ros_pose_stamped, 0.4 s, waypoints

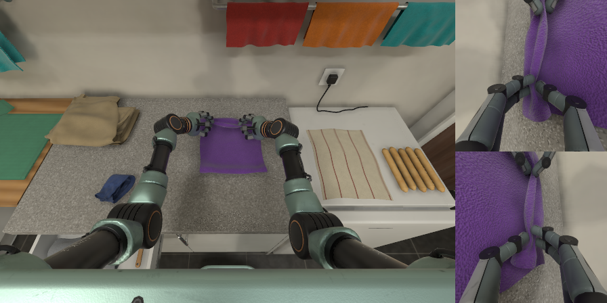R 685 -65 183, 63 48 -61, 70 0 72, 5, tips 0 -12 146, 12 8 147, -12 12 147. L 704 76 184, 63 -49 -61, -69 0 -72, 3, tips 0 15 145, 12 -2 146, -12 -8 146. Base. Head 0 56. Camera 125 0 829, 55 0 -83, 0 -100 0
right_pose: {position: {x: 0.6853, y: -0.0651, z: 0.1832}, orientation: {x: 0.562, y: 0.699, z: 0.430, w: 0.103}}
right_gripper: {position: 0.0050}
right_thumb: {thumb_x: 0.0000, thumb_y: -0.0120, thumb_z: 0.1455}
right_index: {index_x: 0.0115, index_y: 0.0078, index_z: 0.1473}
right_middle: {middle_x: -0.0115, middle_y: 0.0124, middle_z: 0.1466}
left_pose: {position: {x: 0.7037, y: 0.0763, z: 0.1835}, orientation: {x: -0.560, y: 0.699, z: -0.432, w: 0.103}}
left_gripper: {position: 0.0034}
left_thumb: {thumb_x: 0.0000, thumb_y: 0.0154, thumb_z: 0.1450}
left_index: {index_x: 0.0115, index_y: -0.0022, index_z: 0.1459}
left_middle: {middle_x: -0.0115, middle_y: -0.0081, middle_z: 0.1464}
base: {forward: 0.0000, left: 0.0000, turn_left: 0.000}
head: {pan: 0.000, tilt: 0.980}

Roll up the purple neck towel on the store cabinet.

right_pose: {position: {x: 0.6810, y: -0.0653, z: 0.1883}, orientation: {x: 0.570, y: 0.701, z: 0.419, w: 0.091}}
right_gripper: {position: 0.0232}
right_thumb: {thumb_x: 0.0000, thumb_y: -0.0212, thumb_z: 0.1455}
right_index: {index_x: 0.0115, index_y: 0.0195, index_z: 0.1468}
right_middle: {middle_x: -0.0115, middle_y: 0.0195, middle_z: 0.1466}
left_pose: {position: {x: 0.6993, y: 0.0767, z: 0.1895}, orientation: {x: -0.569, y: 0.701, z: -0.421, w: 0.089}}
left_gripper: {position: 0.0231}
left_thumb: {thumb_x: 0.0000, thumb_y: 0.0198, thumb_z: 0.1452}
left_index: {index_x: 0.0115, index_y: -0.0198, index_z: 0.1465}
left_middle: {middle_x: -0.0115, middle_y: -0.0198, middle_z: 0.1469}
base: {forward: 0.0002, left: 0.0000, turn_left: 0.000}
